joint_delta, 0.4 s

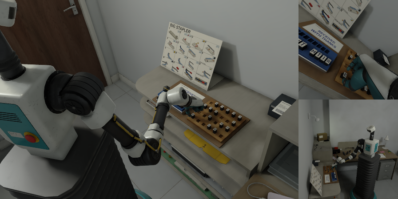R joints 1 21 91 -2 -63 41, 444 -420 58, 0 0 -100, 81 -58 0, 16, tips 15 25 124, 15 69 125, 6 43 74, -10 40 66, -22 39 59. Torso joints 442. Base. Camera -411 -565 965, 68 30 -67, 26 -95 -15

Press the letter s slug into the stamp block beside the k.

R501491471490527501488t500508501i501492500m500500500r500500499l500500500 B500500500
